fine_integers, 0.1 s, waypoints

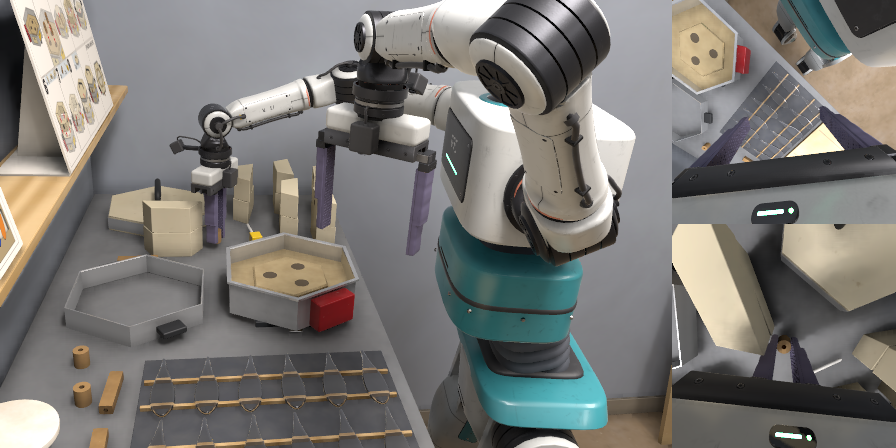R 576 -343 890, 0 0 -100, -29 -96 0, 22. L 280 139 1137, 0 0 -100, -87 50 0, 128. Base. Camera 342 937 1493, -2 -92 -40, -100 -1 7
57639,-34277,88963,31050,-4673,45,2229,27956,13932,113744,15769,-27146,-16,12800,0,0,0

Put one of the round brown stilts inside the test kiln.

57321,-33910,90832,31083,-4535,-2,0,27943,13865,113786,15668,-27191,-29,12800,-30,3,-1
